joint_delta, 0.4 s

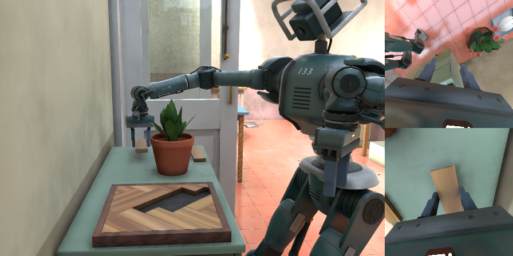R joints 90 54 -102 63 -84 79 -75, 544 -443 61, 0 1 -100, 99 -13 0, 48. L joints 127 102 -112 123 -88 106 146, 290 443 169, 0 0 -100, 84 55 0, 58. Torso joints 403. Base. Camera 774 1038 433, -29 -94 -20, -96 29 0

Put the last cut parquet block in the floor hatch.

R567408524427505596558490 L500501501501500501500500 B500500500
